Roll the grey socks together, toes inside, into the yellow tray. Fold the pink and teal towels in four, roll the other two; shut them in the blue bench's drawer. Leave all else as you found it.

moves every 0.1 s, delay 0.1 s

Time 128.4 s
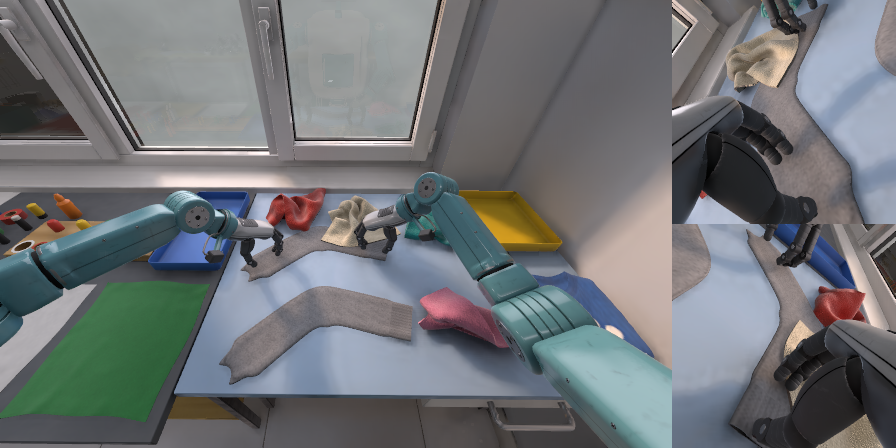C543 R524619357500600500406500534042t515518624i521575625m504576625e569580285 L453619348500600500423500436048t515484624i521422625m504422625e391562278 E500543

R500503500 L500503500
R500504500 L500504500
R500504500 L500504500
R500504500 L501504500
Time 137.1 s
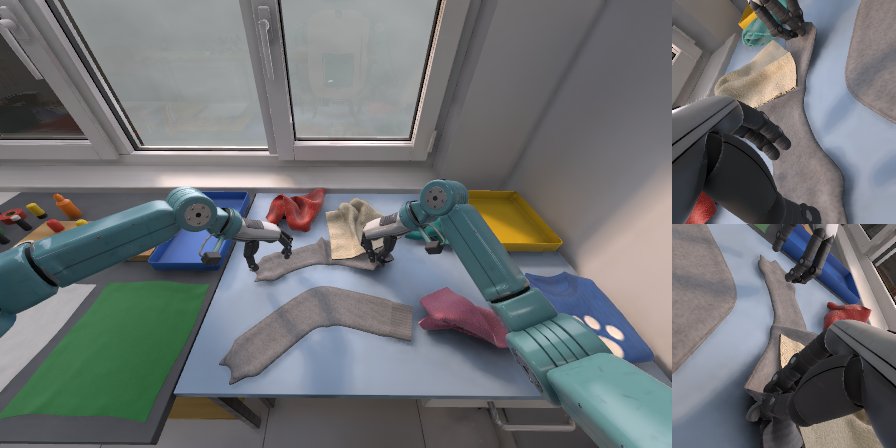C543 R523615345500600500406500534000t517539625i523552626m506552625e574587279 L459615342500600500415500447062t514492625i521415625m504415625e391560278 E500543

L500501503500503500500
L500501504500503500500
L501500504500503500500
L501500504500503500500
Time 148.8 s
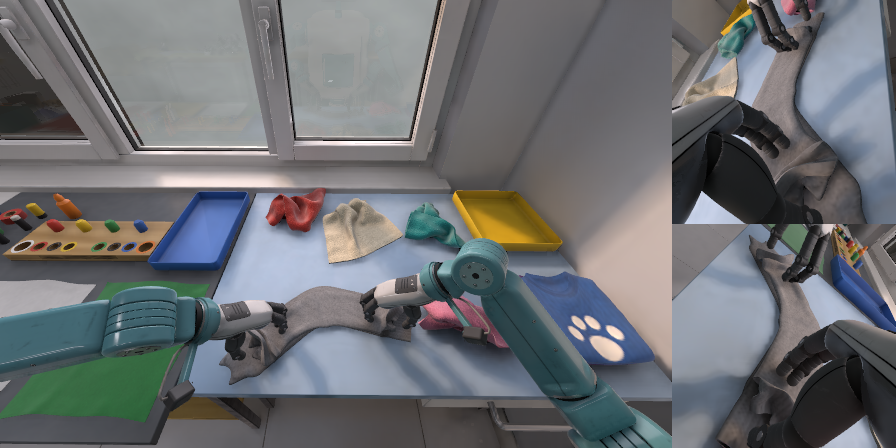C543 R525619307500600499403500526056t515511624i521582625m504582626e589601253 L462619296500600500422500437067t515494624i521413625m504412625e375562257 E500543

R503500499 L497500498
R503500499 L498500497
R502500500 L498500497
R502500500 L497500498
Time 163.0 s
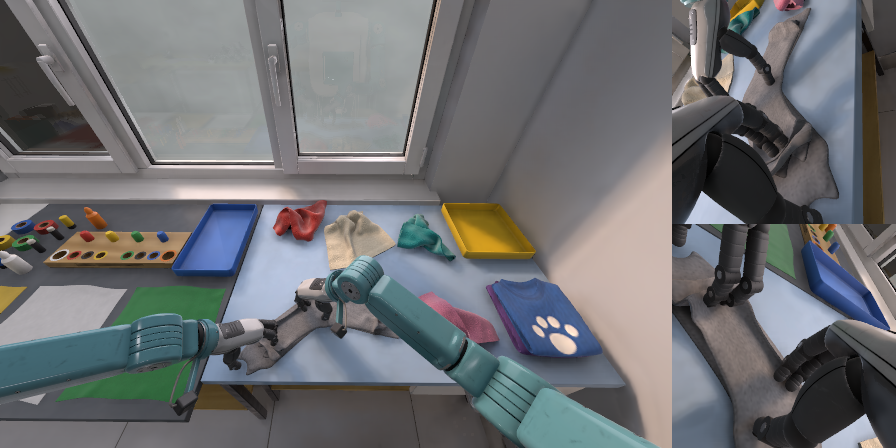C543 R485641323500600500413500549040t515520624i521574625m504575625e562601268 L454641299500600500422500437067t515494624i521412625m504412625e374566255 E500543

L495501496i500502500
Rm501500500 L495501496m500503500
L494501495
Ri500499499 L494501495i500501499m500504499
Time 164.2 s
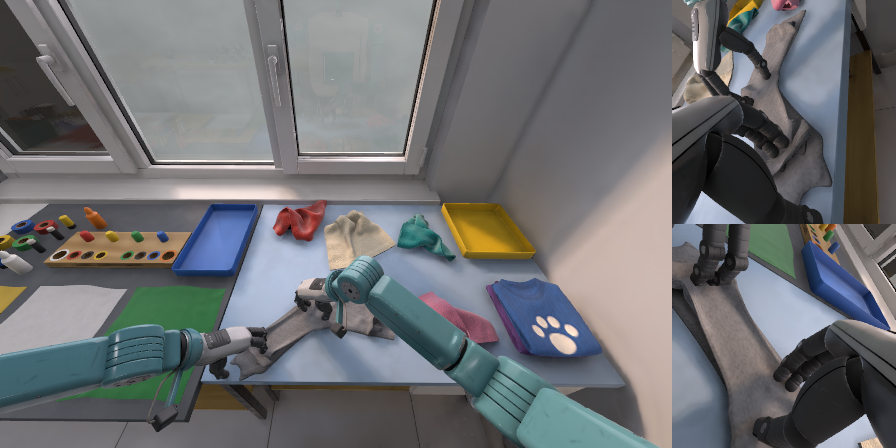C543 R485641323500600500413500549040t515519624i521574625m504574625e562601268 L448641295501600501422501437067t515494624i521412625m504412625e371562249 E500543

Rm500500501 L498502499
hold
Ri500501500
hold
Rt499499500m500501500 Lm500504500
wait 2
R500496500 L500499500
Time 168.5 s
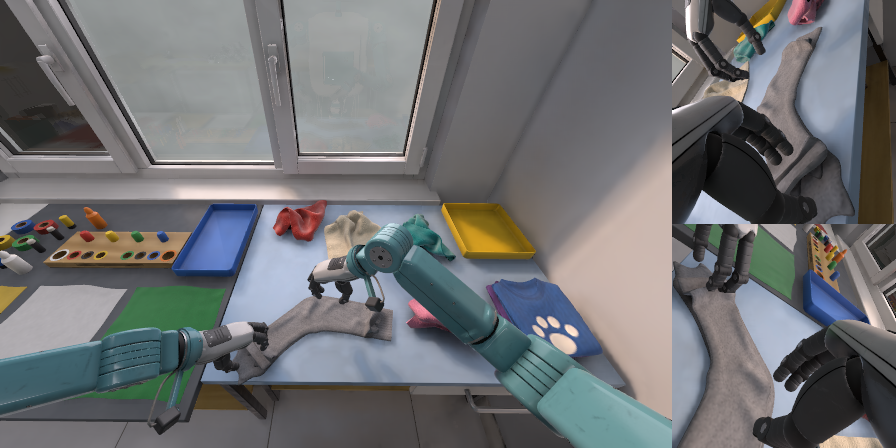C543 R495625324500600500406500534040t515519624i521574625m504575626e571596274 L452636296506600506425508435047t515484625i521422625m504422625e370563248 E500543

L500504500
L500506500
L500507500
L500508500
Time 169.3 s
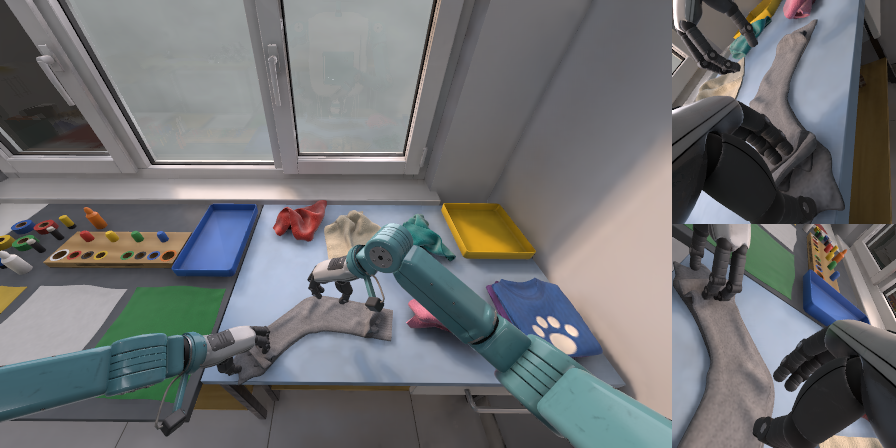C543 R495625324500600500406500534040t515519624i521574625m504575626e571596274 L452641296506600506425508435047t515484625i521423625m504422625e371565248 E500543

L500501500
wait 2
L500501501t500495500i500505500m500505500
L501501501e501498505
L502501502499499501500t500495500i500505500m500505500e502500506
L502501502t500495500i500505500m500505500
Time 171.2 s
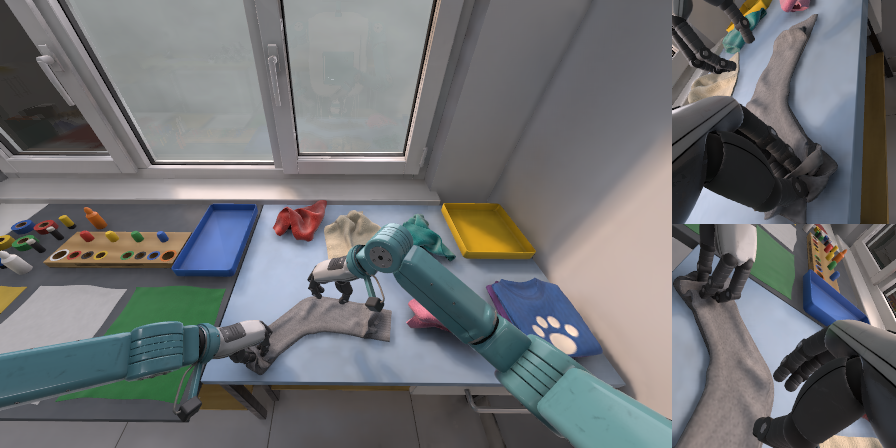C543 R495625324500600500406500534040t515519624i521574625m504575626e571596274 L455641298502600502425503434009t515467625i521444626m504442625e374567254 E500543

L502503501499500501500t500498499i500502499m500506499
L501503501499500501500m500506500
L500503501499500501500m500506500
Lt500495499i500501500m501501500
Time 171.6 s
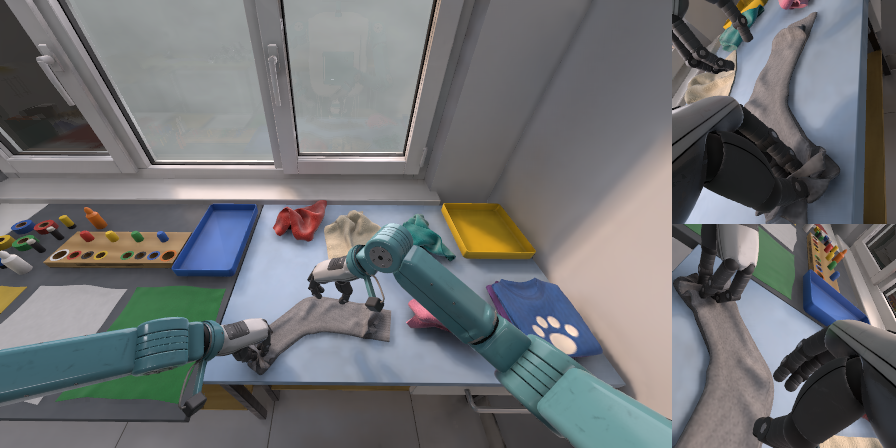C543 R495625324500600500406500534040t515519624i521574625m504575626e571596274 L456642299501600501425501434005t515467625i521448626m504447625e375568255 E500543

Lt501490498i499504499m501501499
Lt501486497i499507498m501502498
Lt501482494i499509496m500504497
R501500500 L500501500499500501500t501482494i499510496
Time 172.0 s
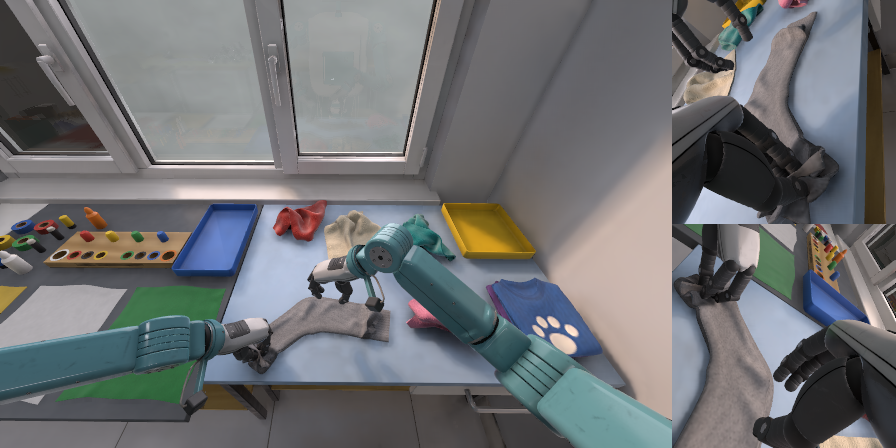C543 R495625324500600500406500534040t515519624i521574625m504575626e571596274 L456642299500600500425500434003t515467625i521449626m504448625e375568256 E500543

R504500499500499500500 L501498501497500503500m500505498
R509500499 L502495501496500505500
R513499499500498500500 L503490502494500507500
R514498498500498500500 L503488503493500508500
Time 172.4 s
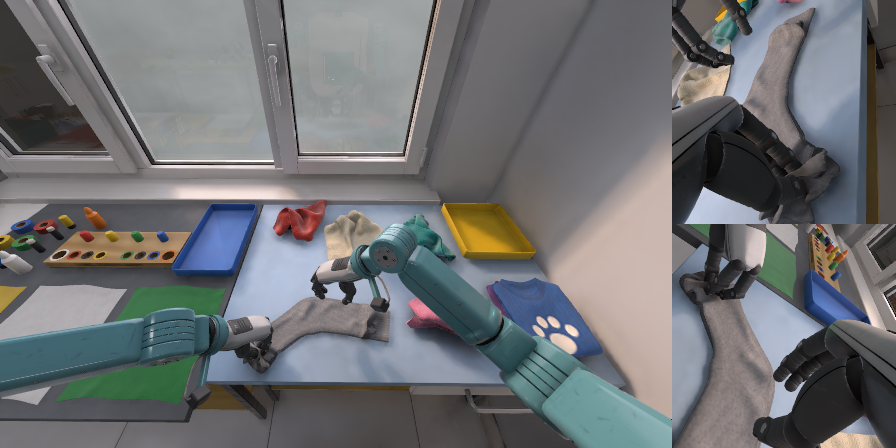C543 R498625324500600500406500533040t515519624i521574625m504575626e573596273 L456640299495600496425493434002t515466625i521449626m504448626e376567258 E500543

R515499498500498500500 L504487503492500509500
R515499499499498500500 L504489503492500509500
R516499499499498500500 L505493504493500509500
R515499498500498500500 L506496505493500509500
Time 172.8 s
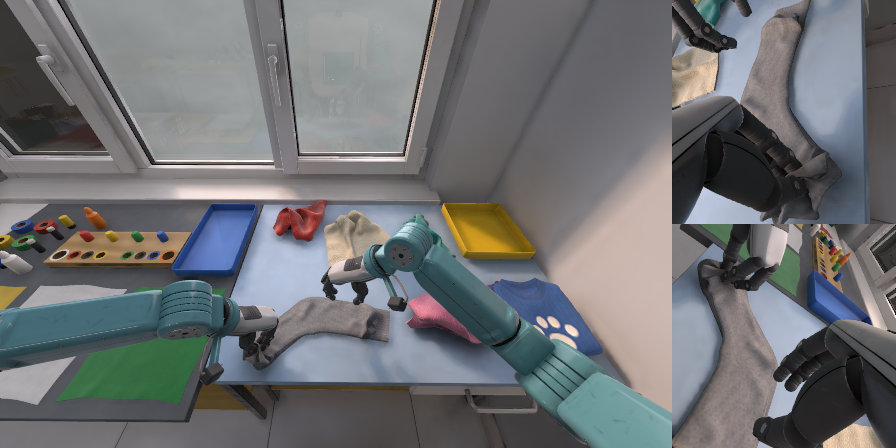C543 R504624323500600500405500530040t515519624i521574625m504575626e578595272 L457635300482597485427477436002t515466625i521449626m504448626e381566266 E500543

R515499498500498500500 L507497506492500508500
R516499498500498500500 L507498506492500508500
R516499498500498500500 L506498506493500509500
R516499498 L506498505493500509500
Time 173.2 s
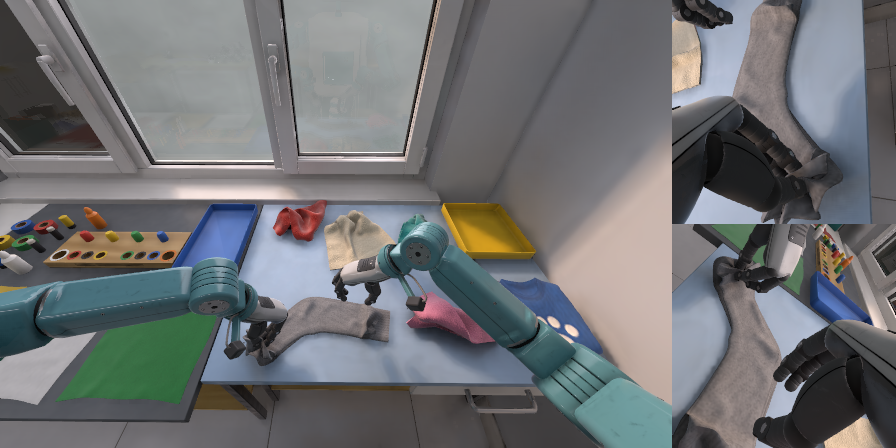C543 R511624322500600500404500527040t515519624i521574625m504575626e583594270 L459634302471592474431461439002t515466625i521449626m504448626e388566275 E500543

R515499499500498500500 L507498506493500509500
R515499499 L507500506492500509500
R515499498499498500500 L507501507492500509500
R516499498500498500500 L508503506493500508500e525498517
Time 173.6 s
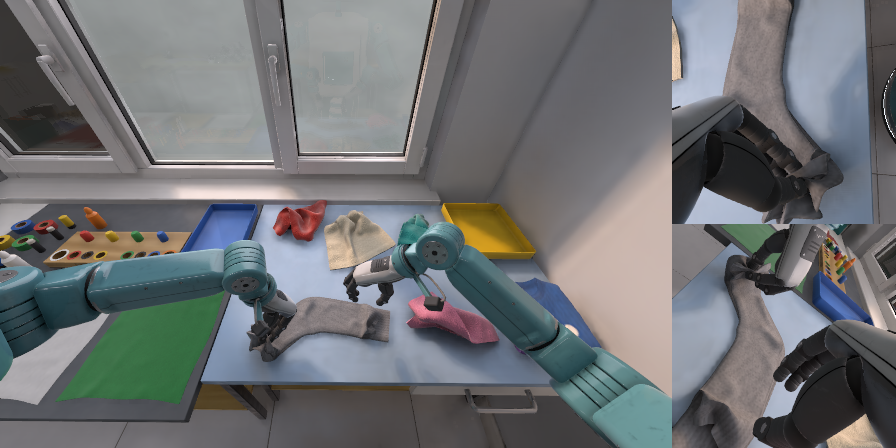C543 R517623322500600500403500525040t515519624i521574625m504575626e588593268 L462633304459584464437446445002t514466625i521449625m504449626e398566283 E500543

R515499498500498500500 L508505507493500508500
R515499498500498499500 L508507507493500509500
R515499498 L508507507493500509500
R514499499500498500500 L507506507494500507500
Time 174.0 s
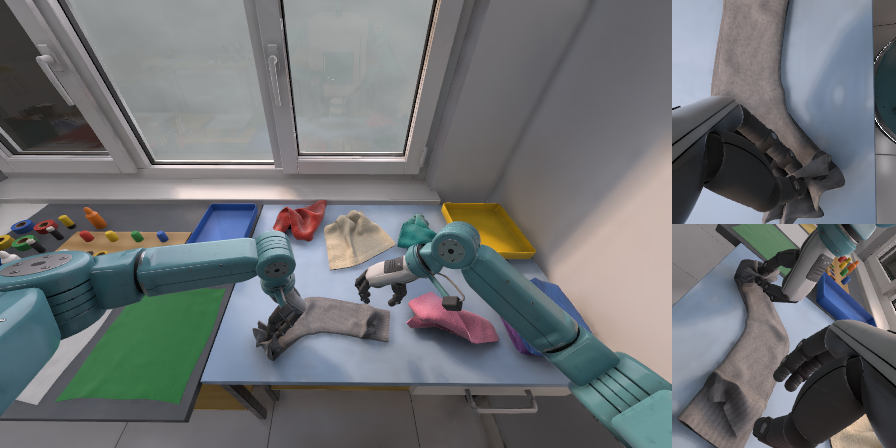C543 R524623321500600500402500522040t515519624i521574625m504575626e593592267 L465635307449574456445432451001t514466625i521449625m504449626e409566289 E500543

R511499499 L506505505495500506500
R507500500 L504503503497500504500
hold
R500500500
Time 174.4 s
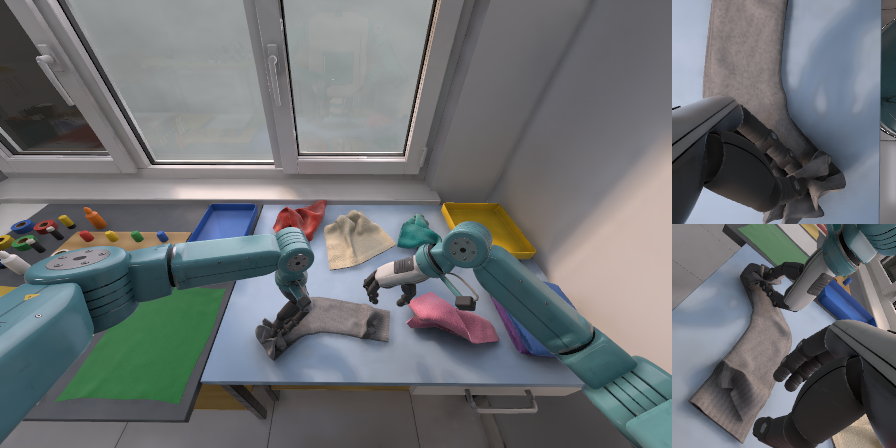C543 R528623320500600500402500521040t515519624i521574625m504575626e596591265 L467636308444567451450425456001t514465625i521450625m504449625e418567292 E500543

hold
hold
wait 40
L501502501499500500500
L502503502499500501500
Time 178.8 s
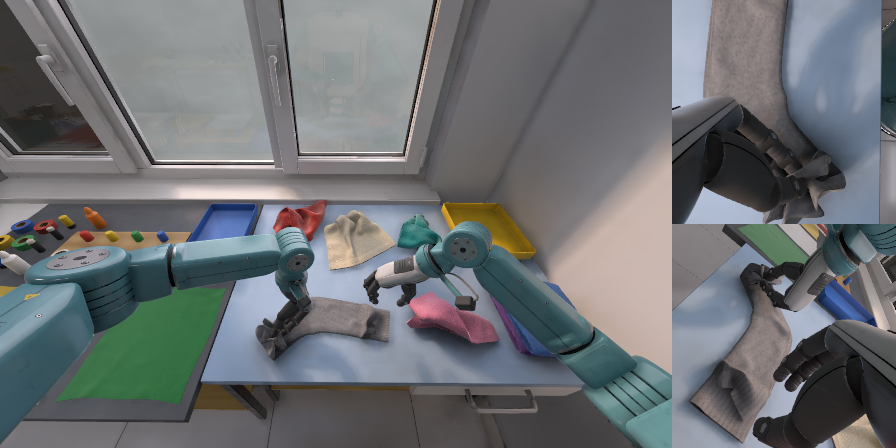C543 R528623320500600500402500521040t515519624i521574625m504575626e596591265 L467636309444567451450426456001t514465625i521450625m504449625e418567292 E500543

L503503503499500501500
L503503503499501501500
L503503503499501501500
L503503502499500501500
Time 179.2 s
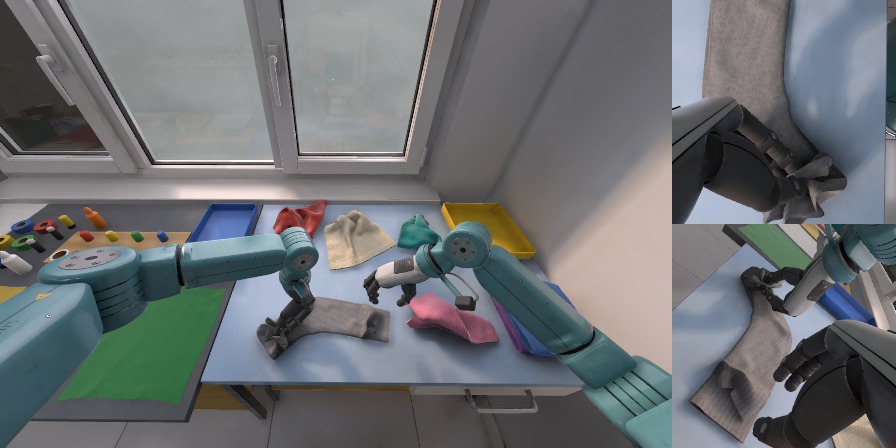C543 R528623320500600500402500521040t515519624i521574625m504575626e596591265 L468638310443565450451424457001t514465625i521450625m504449625e421568293 E500543

hold
L501500501
hold
hold
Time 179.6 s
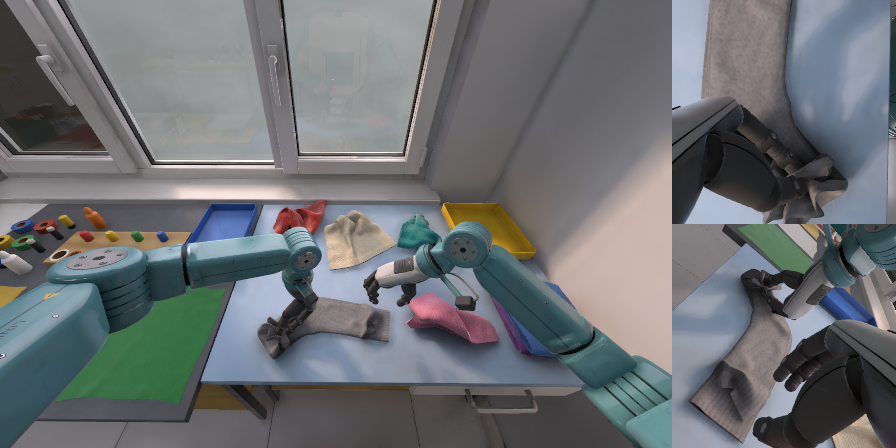C543 R528623320500600500402500521040t515519624i521574625m504575626e596591265 L468638310442564450451424458001t514465625i521450625m504449625e422568293 E500543

L500500500
L500499500t502485495i499507497m501503498
L502497501t501494498i500498499m500496499
L503495503t501503499i501487501m500489500
L503494503t501507500i500487500m500488500
L503494503501500500500t500508500i500488499m500489500
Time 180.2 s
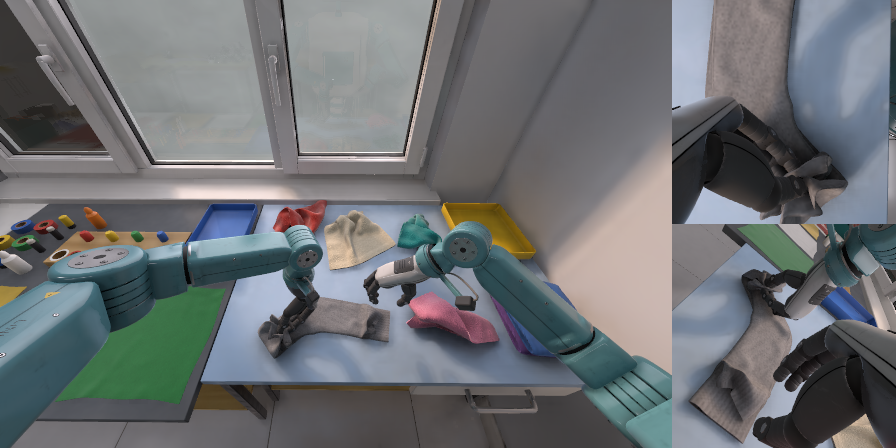C543 R528623320500600500402500521040t515519624i521574625m504575626e596591265 L469637311442565450451424458005t515465624i521445625m504444625e423568294 E500543

L503494502501500499500i500495499m500495500
L503494503t500502500i500498500
L503494503501500499500
L504495503
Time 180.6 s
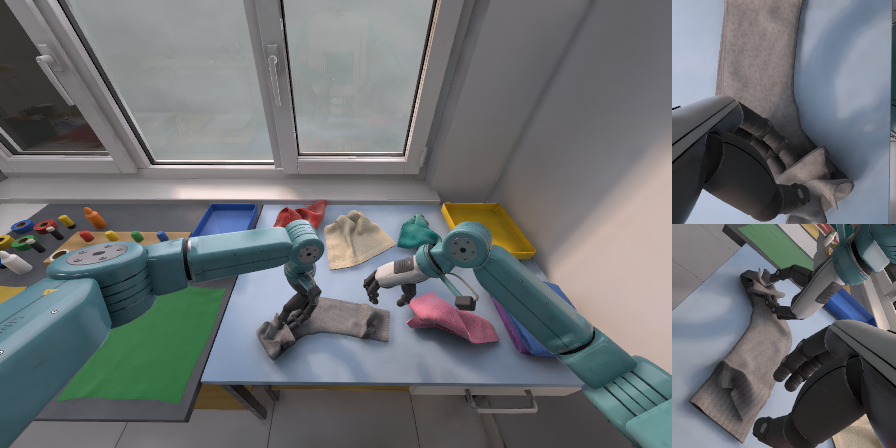C543 R528623320500600500402500521040t515519624i521574625m504575626e596591265 L470634312443566450451424457023t515472624i521434625m504434625e423567294 E500543

L503495503501500499500t500499500
L502495502
hold
hold
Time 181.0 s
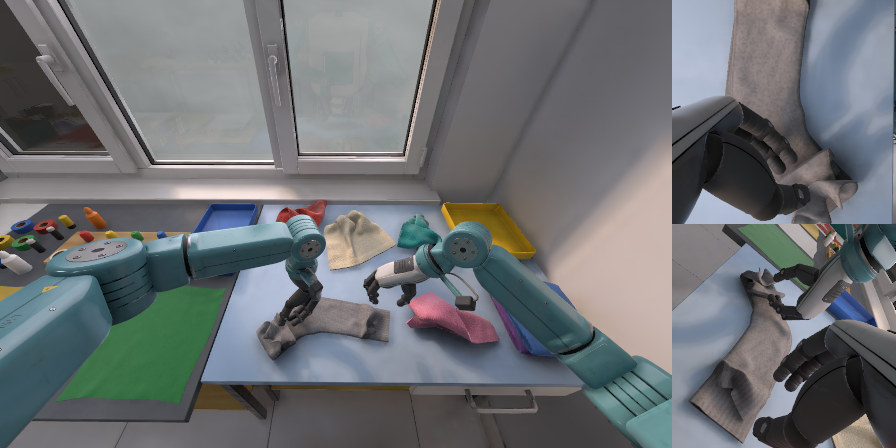C543 R528623320500600500402500521040t515519624i521574625m504575626e596591265 L472632313444567451450426456022t515472624i521434625m504434625e424566295 E500543

hold
L500497499502500497500t500506500i500494500m500494500
L499492499505500495500t500512500i500489500m500489500
L497487498508500492500t500517500i500484500m500484500
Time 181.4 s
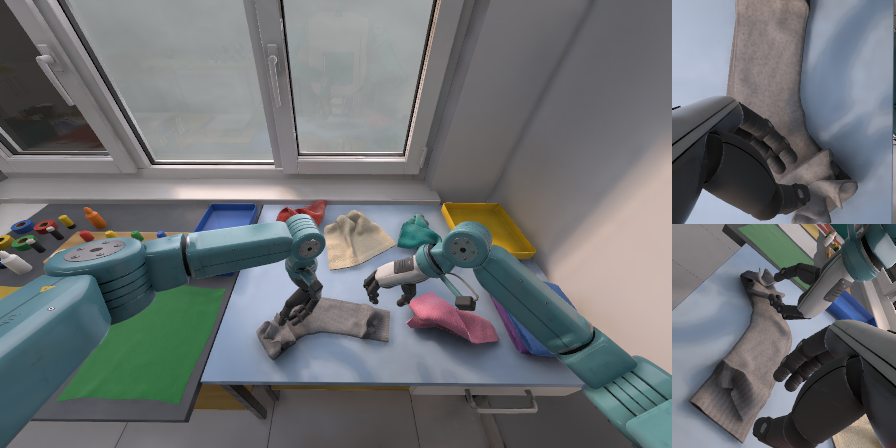C543 R528623320500600500402500521040t515519624i521574625m504575626e596591265 L472632313445568452448427455024t515473624i521433625m504433625e423565294 E500543

L495483497509500489500t500518500i500483500m500483500
L495482496510500487500t500514500i500487500m500487500
L495483495510500488500t500508500
L492487493510500488500
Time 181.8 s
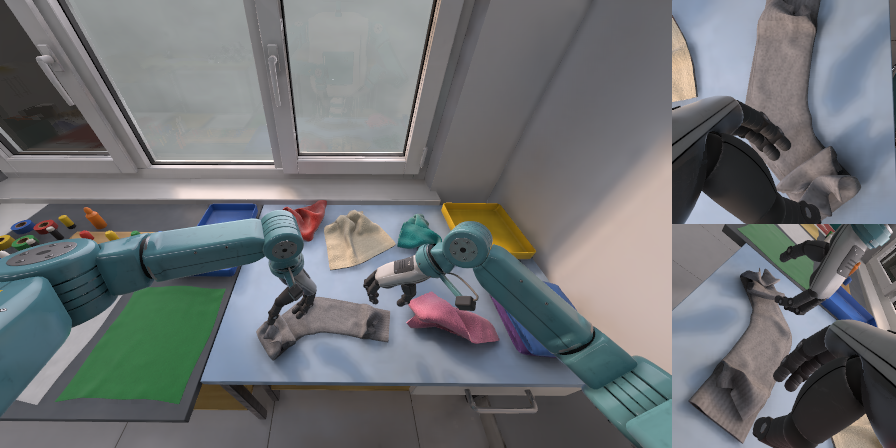C543 R528623320500600500402500521040t515519624i521574625m504575626e596591265 L471626312456581462439442446064t515493624i521413625m504414625e410563291 E500543

L489492490510500488500e463496480
L487495489510500488500
L486496488510500488500
L486497488510500487500
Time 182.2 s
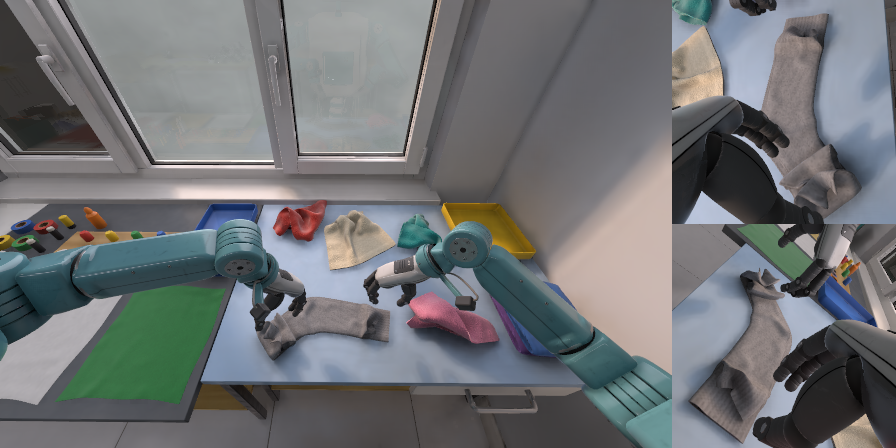C543 R528623320500600500402500521040t515519624i521574625m504575626e596591265 L467622309471593476430462439070t515496624i521411625m504411625e395562283 E500543

L486497488510500487500
L486497487510500488500
L486497488510500489500
L488498490509500490500
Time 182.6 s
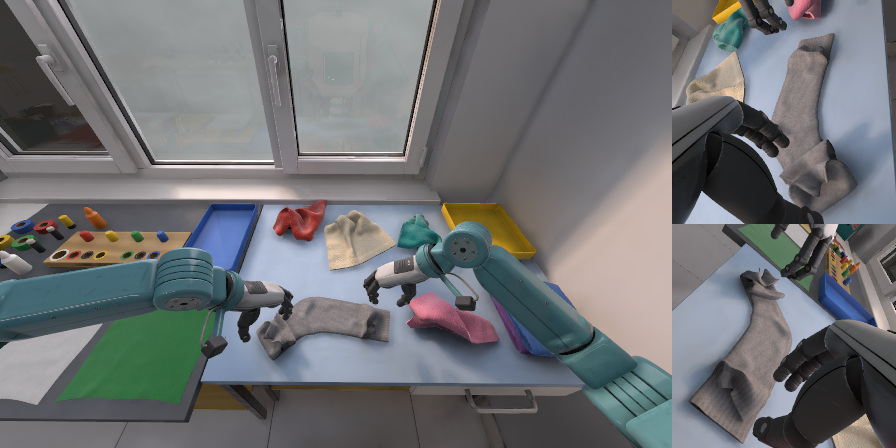C543 R528623320500600500402500521040t515519624i521574625m504575626e596591265 L462621304489599491425485435070t515496624i521411625m504411625e381562269 E500543

L492499493506500493500
L496499496503500496500
hold
hold
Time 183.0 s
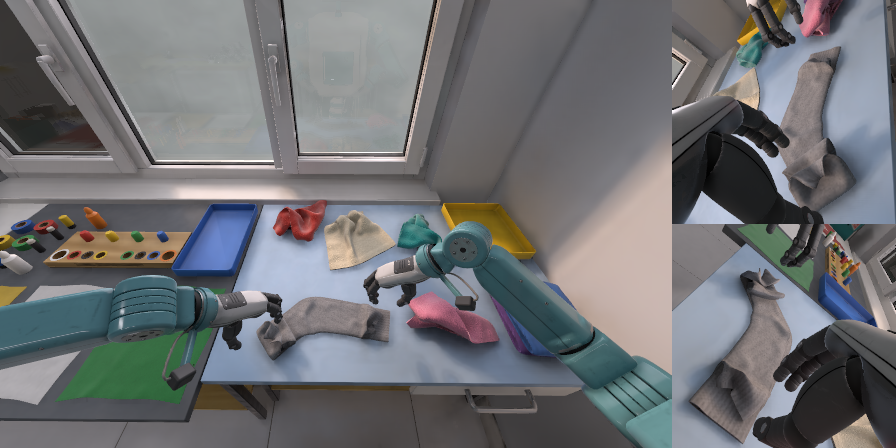C543 R528623320500600500402500521040t515519624i521574625m504575626e596591265 L459620302500600500424500434070t515496624i521411625m504411625e374560259 E500543

hold
hold
L501504502501500499500
L503508504503500497500
L506512506504500495500
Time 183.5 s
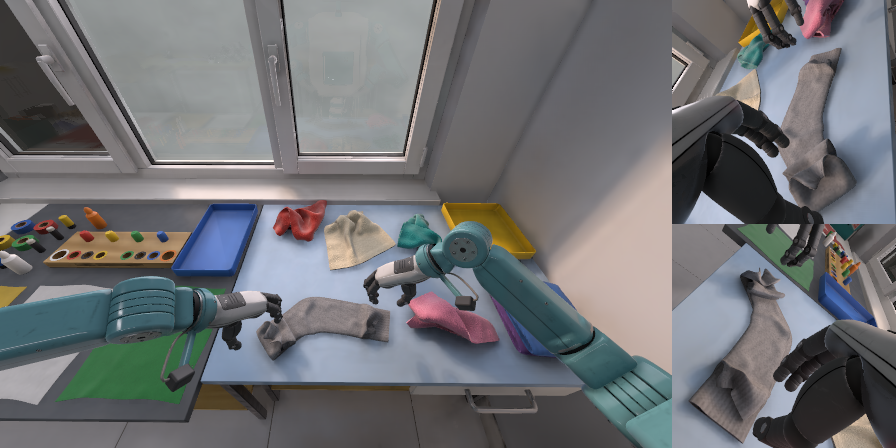C543 R528623320500600500402500521040t515519624i521574625m504575626e596591265 L459620302500600501425501434070t515496624i521411625m504411625e374560258 E500543

L507515508505500494500
L507517509506500493500
L506519508506500494500
L504520504504500496500
